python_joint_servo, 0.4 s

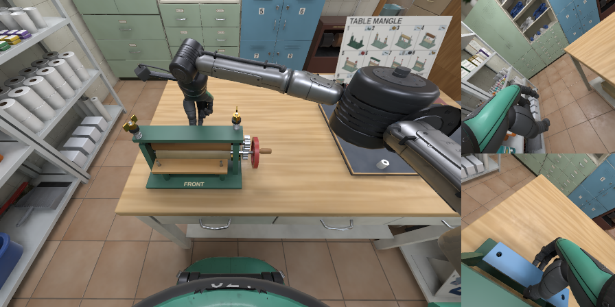R joints 90 4 -87 74 64 -81 70, 525 109 106, -29 3 -96, 96 3 -29, 40, tips 15 1 125, 21 56 124, 3 55 123, -9 33 68, -20 34 62. L joints 76 131 -69 113 115 -43 -16, 335 579 254, 17 2 -99, -98 -10 -17, 24, tips 22 -28 125, 21 -99 125, 5 -36 72, -9 -33 67, -19 -33 62. Torso joints 241. Base. Head 0 46. Camera 134 0 484, 60 0 -80, 0 -100 0
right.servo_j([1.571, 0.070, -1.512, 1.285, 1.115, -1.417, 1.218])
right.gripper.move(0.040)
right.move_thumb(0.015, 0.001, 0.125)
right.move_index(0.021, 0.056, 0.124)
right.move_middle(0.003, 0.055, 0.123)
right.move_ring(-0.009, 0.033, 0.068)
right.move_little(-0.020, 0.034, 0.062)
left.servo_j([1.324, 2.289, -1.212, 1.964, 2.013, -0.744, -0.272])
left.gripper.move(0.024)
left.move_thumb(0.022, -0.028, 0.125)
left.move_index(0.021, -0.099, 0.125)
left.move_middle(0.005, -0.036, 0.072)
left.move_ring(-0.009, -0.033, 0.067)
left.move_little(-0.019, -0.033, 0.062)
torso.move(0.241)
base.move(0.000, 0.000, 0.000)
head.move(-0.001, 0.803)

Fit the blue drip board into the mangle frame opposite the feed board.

right.servo_j([1.565, 0.078, -1.516, 1.304, 1.099, -1.405, 1.235])
right.gripper.move(0.025)
right.move_thumb(0.014, 0.010, 0.126)
right.move_index(0.021, 0.052, 0.123)
right.move_middle(0.004, 0.051, 0.121)
right.move_ring(-0.009, 0.033, 0.067)
right.move_little(-0.018, 0.034, 0.062)
left.move_thumb(0.023, -0.027, 0.124)
left.move_ring(-0.009, -0.034, 0.067)
left.move_little(-0.018, -0.034, 0.062)
